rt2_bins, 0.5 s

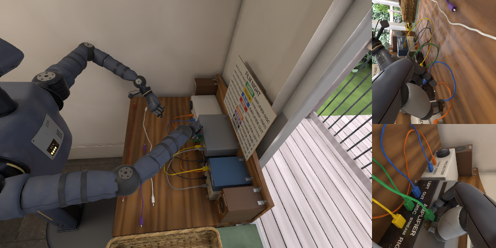R 707 155 108, 62 1 -79, -2 100 0, 6, tips 16 32 124, 17 62 126, 7 45 63, -10 43 56, -22 42 51. L 513 356 86, 63 5 -77, -7 100 0, 16, tips 15 -25 124, 15 -69 125, 7 -44 74, -10 -40 66, -21 -39 60. Base. Camera 501 -439 870, 14 66 -74, 99 -12 9

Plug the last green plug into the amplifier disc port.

0 118 123 153 127 128 128 211 128 121 129 127 136 128 128 127 134 128 125 130 129 126 130 126 130 128 128 128 139 214 128 128 128 128 128 128 128 128 128 128 128 128 128 128 128 128 128 128
